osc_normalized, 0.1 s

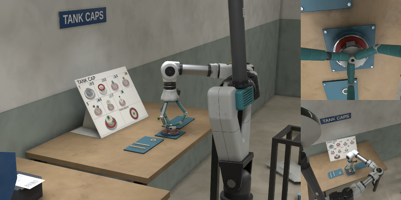R 455 -351 21, -5 3 -100, -84 54 5, 11, tips 0 -9 166, 11 7 168, -12 7 168. Base. Camera -501 1575 731, 47 -85 -25, -87 -48 0

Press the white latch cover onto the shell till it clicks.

[0.000, 0.000, -0.015, 0.000, 0.000, 0.000, 1.00, 0.000, 0.000, 0.000, 0.000, 0.000, 0.000, 0.000, 0.000, 0.000, 0.000, 0.000, 0.000]
